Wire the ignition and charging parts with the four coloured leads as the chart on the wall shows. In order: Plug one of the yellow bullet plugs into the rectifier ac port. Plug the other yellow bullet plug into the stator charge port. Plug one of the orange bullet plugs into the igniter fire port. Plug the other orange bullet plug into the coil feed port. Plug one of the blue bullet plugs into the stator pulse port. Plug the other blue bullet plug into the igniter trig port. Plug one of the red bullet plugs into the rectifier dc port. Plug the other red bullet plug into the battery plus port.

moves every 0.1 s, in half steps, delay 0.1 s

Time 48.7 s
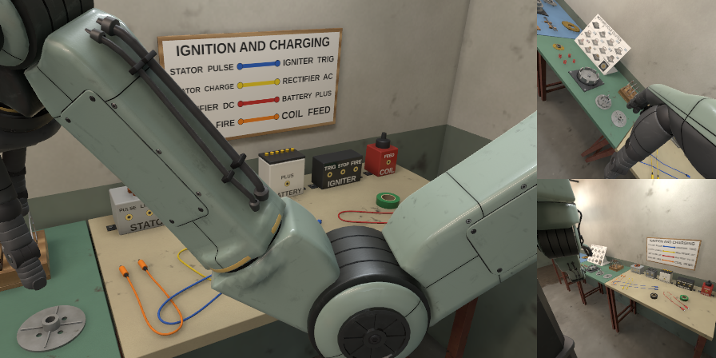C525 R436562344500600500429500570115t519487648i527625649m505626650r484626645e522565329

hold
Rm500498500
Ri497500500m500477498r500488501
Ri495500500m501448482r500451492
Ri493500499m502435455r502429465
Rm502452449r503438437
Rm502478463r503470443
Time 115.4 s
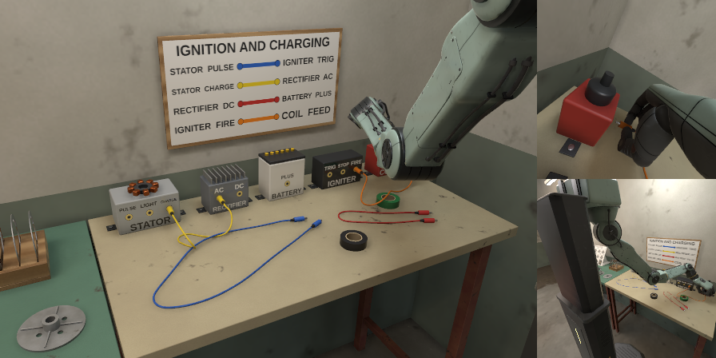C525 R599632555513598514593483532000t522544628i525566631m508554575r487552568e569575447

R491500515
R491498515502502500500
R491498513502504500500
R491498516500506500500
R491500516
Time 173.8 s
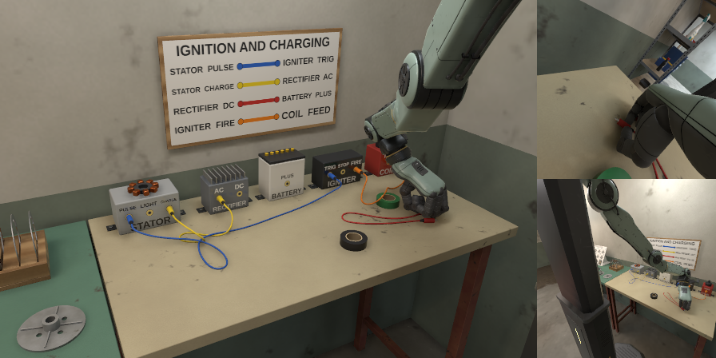C525 R602642501506600501574497432000t523543626i525567628m508553586r487548576e573541444

Rt503522488i505478487m500500496r500500497
Rt503522487m500500496r500501497
Ri505478485m500500496r500501497
R500500500
R500496500m500500497r500501497
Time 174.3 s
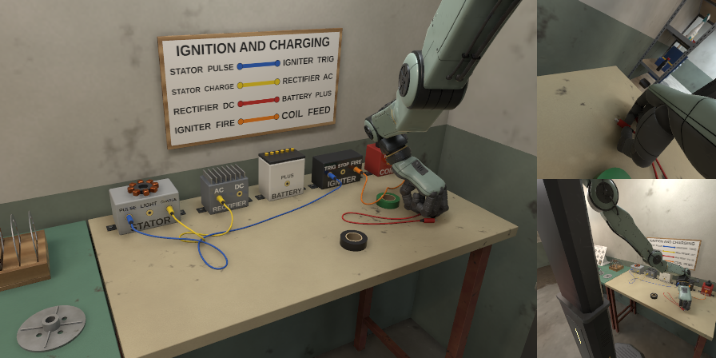C525 R602642501506600502573497432000t523543627i525567630m508553579r487549571e573542444

R498486500
R496472499500498500500m500501498r500501498
R488460500502496500500r500501498
R478452498504494503500
R470448496504492503500
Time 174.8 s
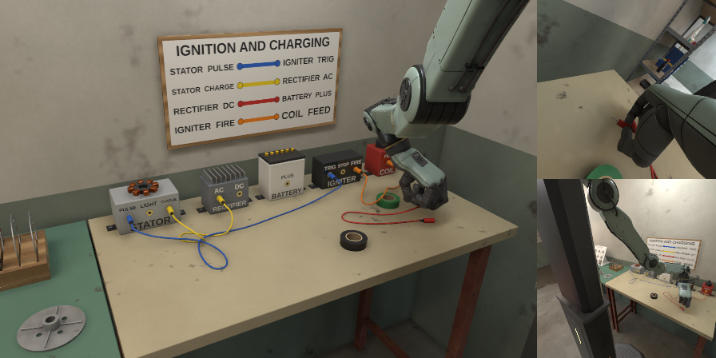C525 R600635501505600503575498434000t522543627i525567630m508554576r487551568e572546438

R459450492505490503500
R451450490507488505500
R437454487511484506500
R416460483515480509500
R394472477516474513500
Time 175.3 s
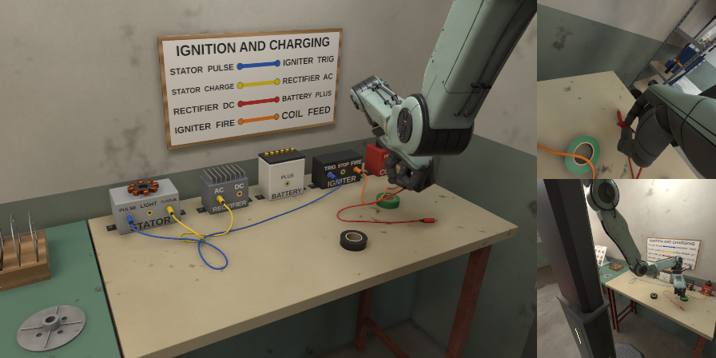C525 R586621499500599511582507444000t522543627i525567630m508554576r487551567e568555423

R381486472517468516500
R376496469517466518500
R374500469516466520500
R372500468516464522500
R372500468514464523500
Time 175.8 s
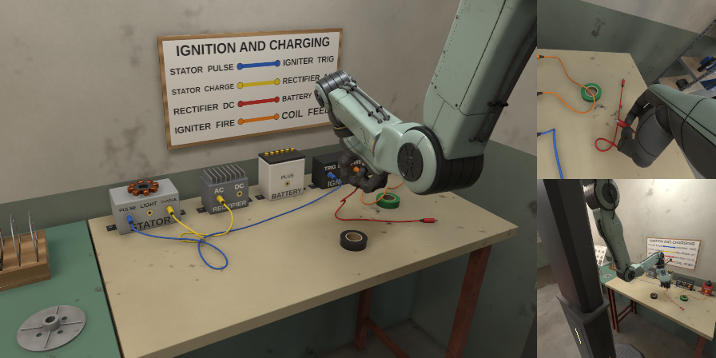C525 R552618491479595524592527473000t522543627i525567630m508554576r487551567e564562403

R372502468514464523500
R373504471514462523500
R374506477511464525500
R376514490507466524500
R383526505506470522500
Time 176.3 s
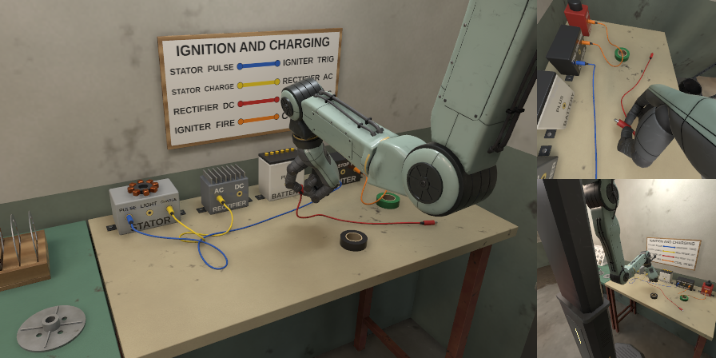C525 R517618483453585523588546508000t522543627i525567630m508554576r487551567e564564392

R394536522505476517500
R408538531503480515500
R433532531502486511500
R458522524503490507500
R479512514501494504500
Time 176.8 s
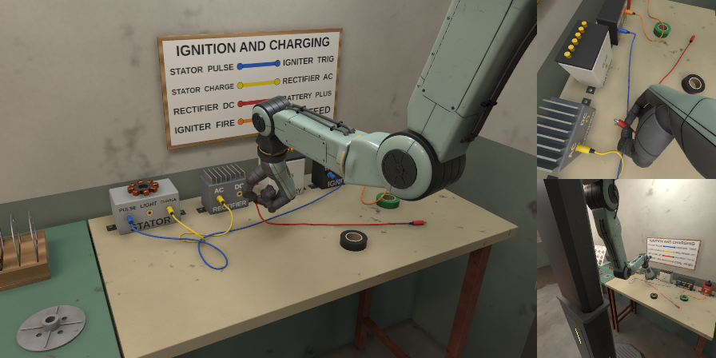C525 R492627489439578515579556526000t522543627i525567630m508554576r487551567e557561399

R491506506
hold
hold
hold
hold
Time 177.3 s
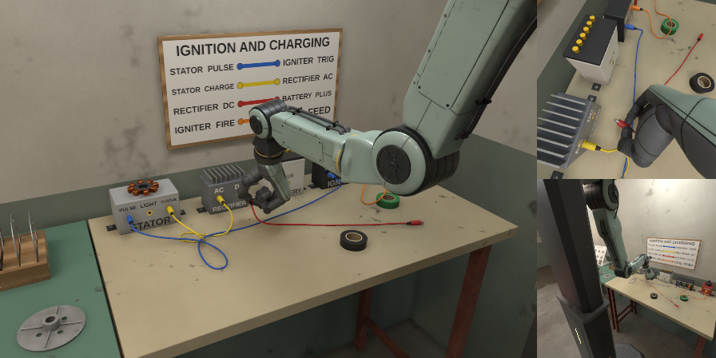C525 R490628490438577514578557527000t522543627i525567630m508554576r487551567e555561402

hold
R500500502500498500500
R499502506498494500500
R495506513494486499500
R493510523491476496500
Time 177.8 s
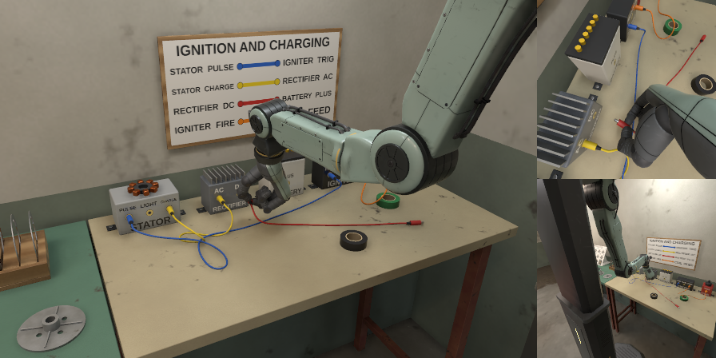C525 R490629490438578511577557529000t522543627i525567630m508554576r487551567e555560402

R490512531489470496500
R489514533489470494500
R490510531493476495500
R491504525495486497500
R492500519
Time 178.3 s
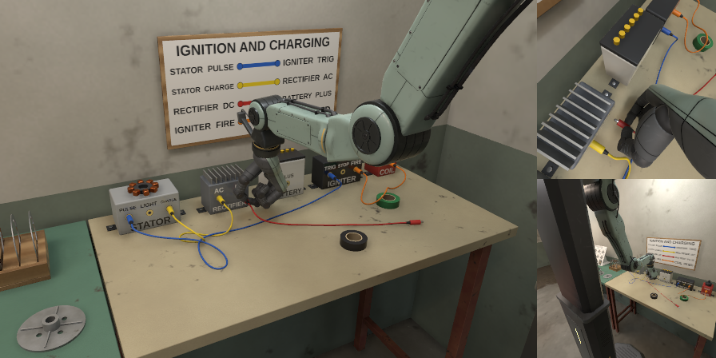C525 R487632497441580489570557542000t522543627i525567630m508554576r487551567e548555415

R493498517
R493498515
R493498515498502500500
R491496515498504500500
R491494515498506500500
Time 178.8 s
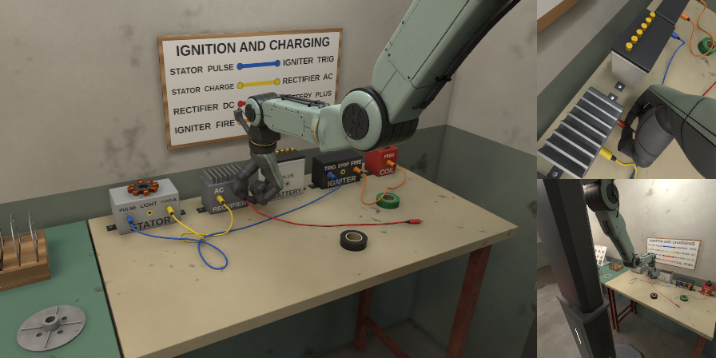C525 R485632501442580487571558541000t522544627i525567630m508554576r487551567e545551421

R491494515498504500500
R491496515
R492496511500502500500t505522488i505478484r500501500
hold
R492496511
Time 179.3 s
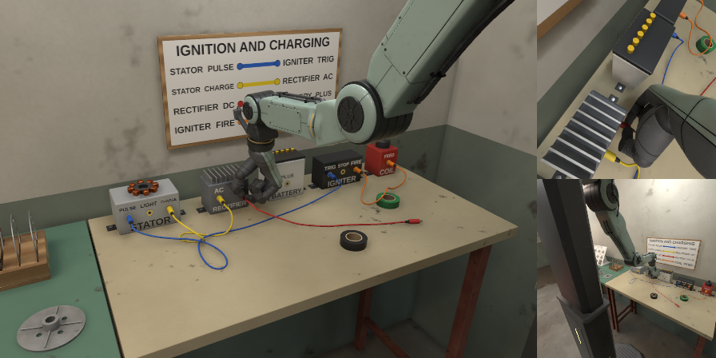C525 R485632502442581487572558537000t521544627i525567630m508554576r487552567e543550424

hold
hold
R495498507502496500500
R497498504504494501500
R500500500506494501500
R500500498504494501500t506522487
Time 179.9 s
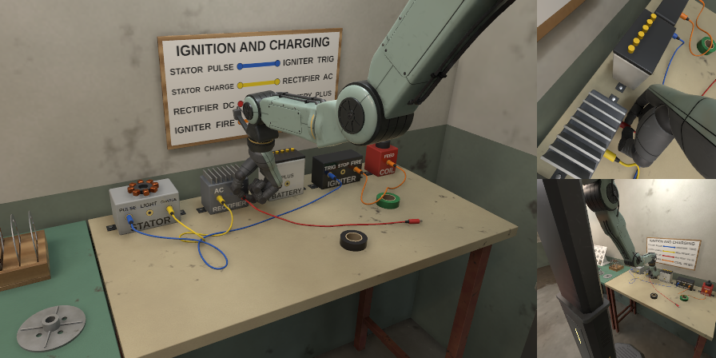C525 R485632502442581487572558539000t521544627i525567630m508554576r487552567e544550423

R501502496502496500500
R501502496502498500500
hold
hold
R500500498t502512494i502488493
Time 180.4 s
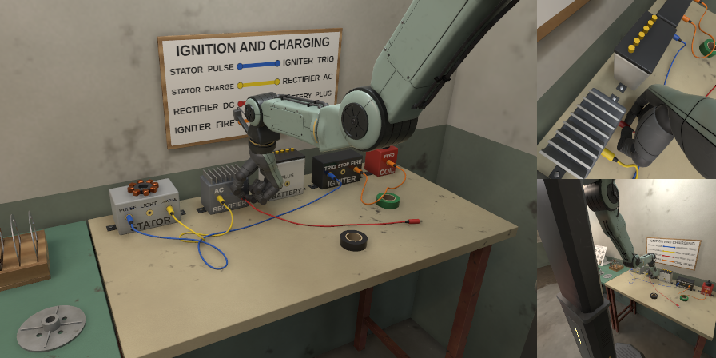C525 R485632502442581488570557543000t523544627i525567630m508554576r487552567e545551421

R500498498t499500500i500499500
R500496498t500499500i500501500
R500496498
Rt500499499i500500499
R501498496i500500499
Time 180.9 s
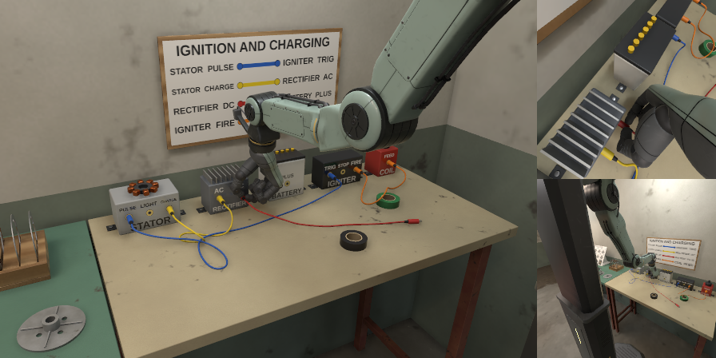C525 R485632502442581487570557543000t523542628i524569631m508554576r487552567e545551421

R505490495500502500500t500495500i500505500m500500501r500500501
R514478493500504498500t500492501i499511500m500499506r500498505
R533466486501512494500i499512500m500500507r500499506
R554458484502522492500t500496501i499506500m500500507r500499506
R579460483501534486500m500500507r500499506
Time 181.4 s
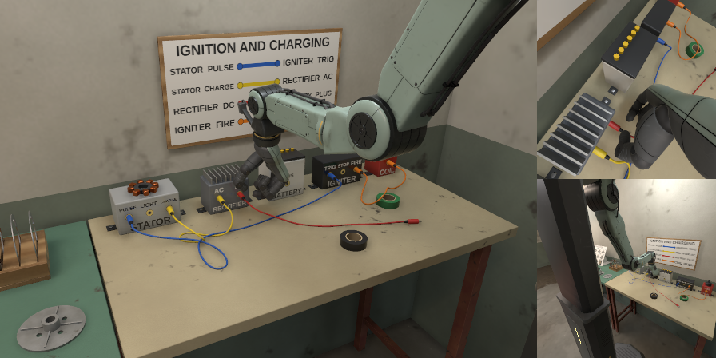C525 R491626499444582492575555538013t523534628i524580630m508553582r487551572e547554417

R600468481500544482500i500498500m500499506r500499505
R612482481498550479500r500498505
R620492483496554477500
R624498484494558476500m499500501
R624500484493558476500
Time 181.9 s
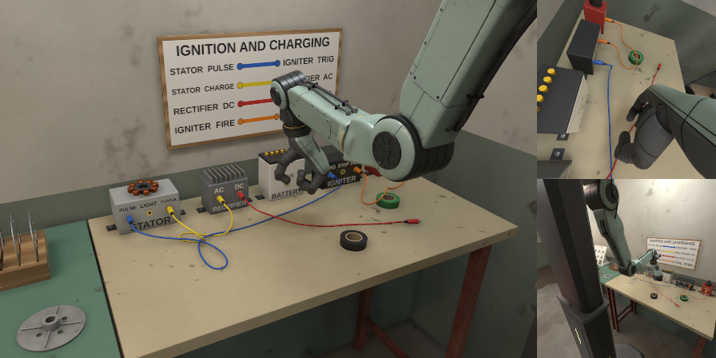C525 R521620496461591514592540500012t523534629i523579630m508552589r487548579e555559409

R623502486491556476500
R623502486488556477500
R623500486491554482500
R623502486497552485500
R624510484500550488500
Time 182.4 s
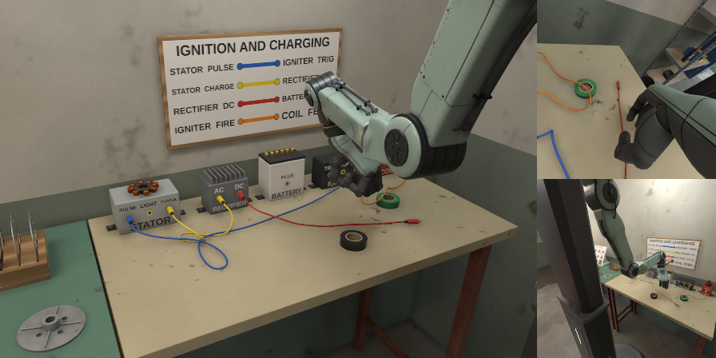C525 R555620492487597520584522450012t523534629i523579630m507552589r487548579e561559411

R619518485500546490500
R607530487492542490500
R592540490483540493500
R564540494479532494500
R541532498480524496500
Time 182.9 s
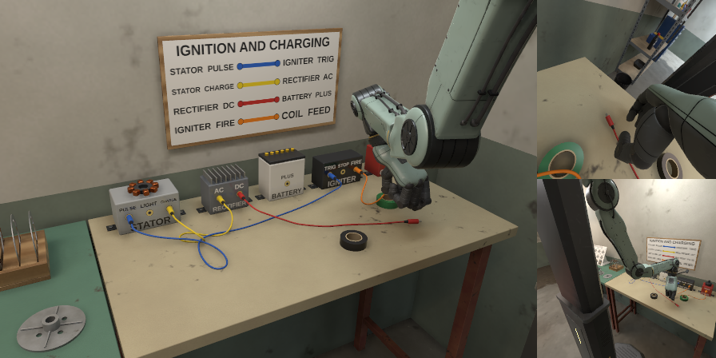C525 R585628489502599515558510419012t523534629i523579630m507552589r487548579e569558416

R521518498486514497500
R507506497492506498500
R500500498496502499500
R500500500
hold
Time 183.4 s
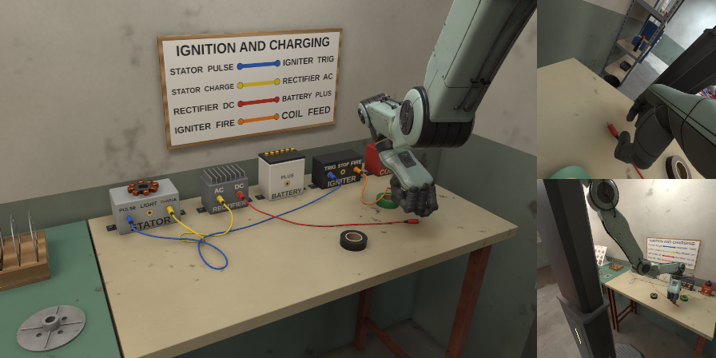C525 R589631488505600505551501414012t523534629i523579630m507552589r487548579e570553427

hold
hold
hold
R500502500500502498500
R502506502498504498500
R505516507498506498500
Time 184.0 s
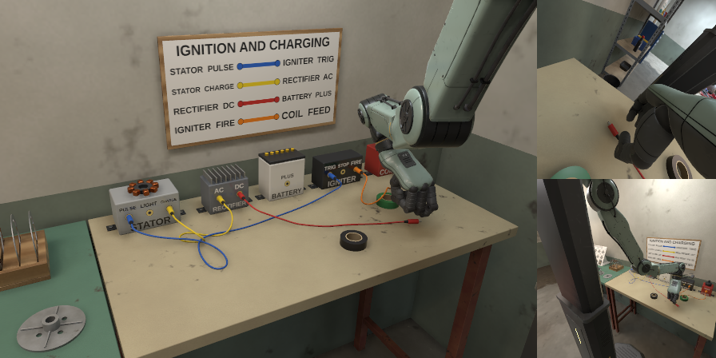C525 R589632488506600505550501413012t523534629i523579630m507552589r487548579e570553427

R506528509499508496500
R507536507497508495500
R505536507497508495500
R503528505
R502518502500502498500
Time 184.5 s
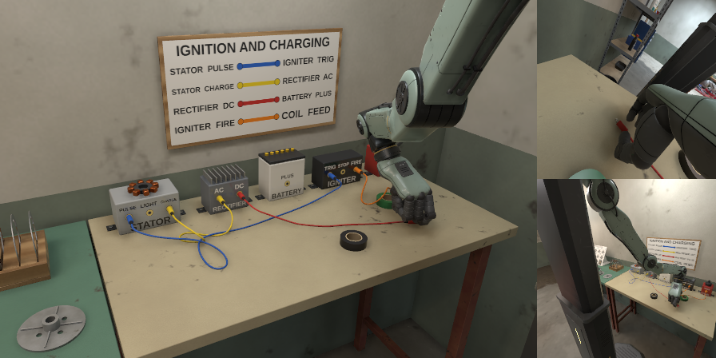C525 R591640490510599502544497410012t523534629i523579630m507552589r487548579e570546438

R500510500
R500504500
hold
hold
Rt500503501i500497500
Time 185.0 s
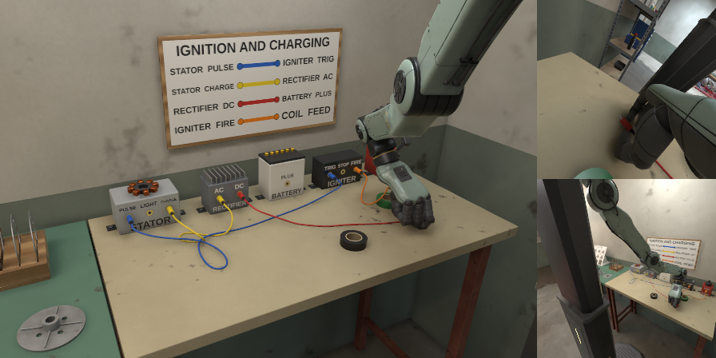C525 R591642491511599502543497410012t523534628i523579630m507552589r487548579e570544441

R500504498t500504501i500495500
hold
Ri501495500
Ri501495500
Rt500502500
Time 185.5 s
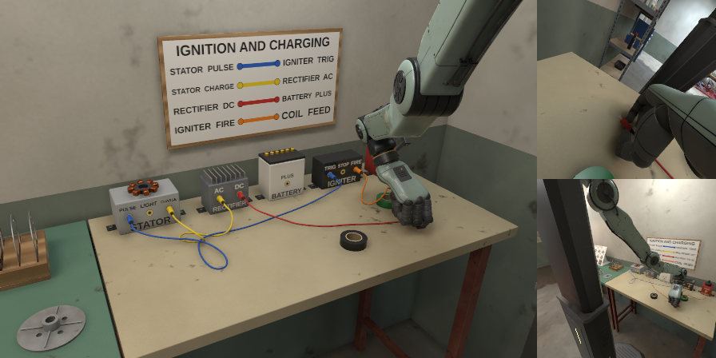C525 R591642491511599502543498410007t522537628i524574630m507552589r487548579e570544441

Rt500502500i500495500
Rt500503500i500495500
Rt500498501i500498500
Rt501508497i502492496m500500499r500500499
Rt502518491i503484490m501500496r500500496
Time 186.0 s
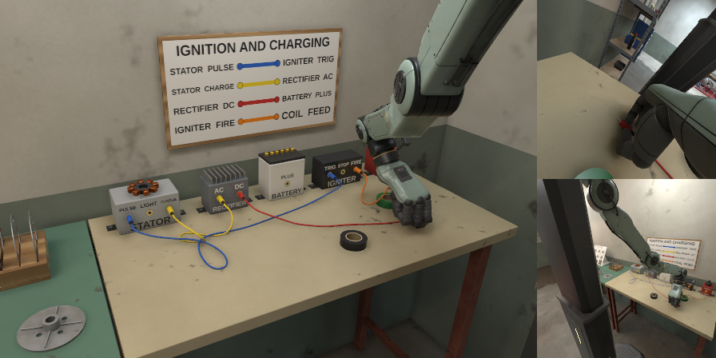C525 R591642490511599502543497410002t522539628i524569631m507552589r487548579e570544441

Rt503525486i505478485
Rm500500496r500500496
Rt505524488i503478486m500500496r500500497
Rm500500496r500500497
Rm500500496r500501497
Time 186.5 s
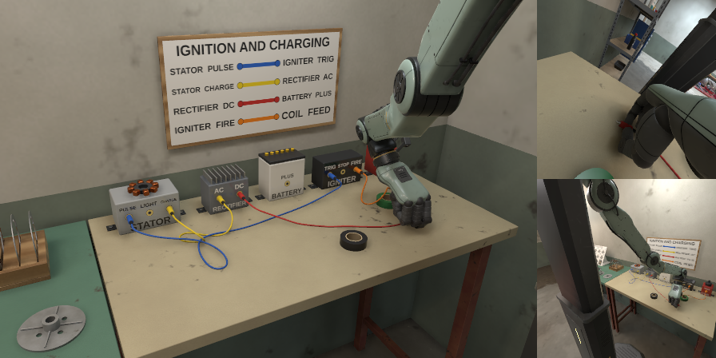C525 R591642490511599502543497410000t521543626i525566629m508552584r487548574e570544441

Ri505478485m500500496r500501497
hold
R500500500m500500497r500501497
R498492500
R498482500t506523487i505478484m500501498r500501498
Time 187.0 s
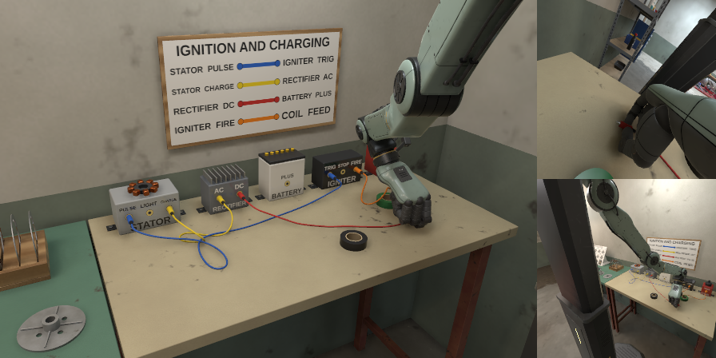C525 R591642490511599502543497410000t521543627i525566630m508552578r487550570e570544441

R494468501502496500500r500501498
R485456501504492501500
R475452503506488501500
R468456506512484502500
R464462507516478503500
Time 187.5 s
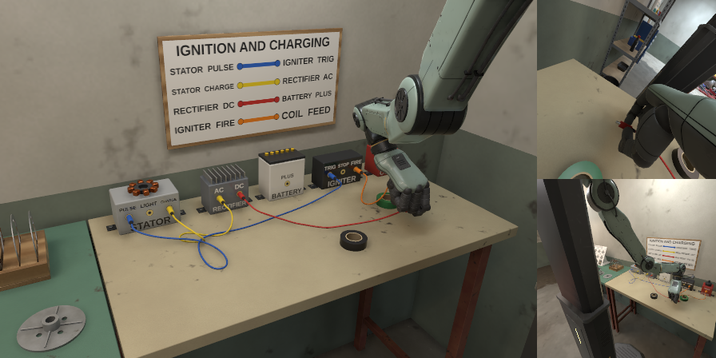C525 R588633491510599505548500412000t521543627i525566630m508553577r487551567e569550431

R462464505518476504500
R449464508515472505500
R434466513511466506500
R425476516513458509500
R425490516516452511500
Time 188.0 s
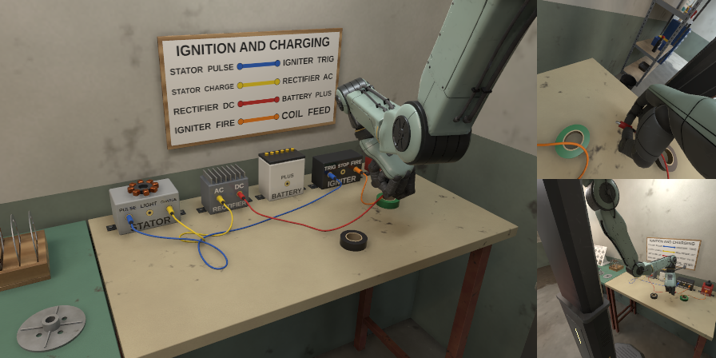C525 R574622494502598520568514428000t521543627i525566630m508553576r487551567e565557418

R426498514520450514500
R426500514521448518500
R427500516518448520500
R427500518516448522500
R425506518514448523500
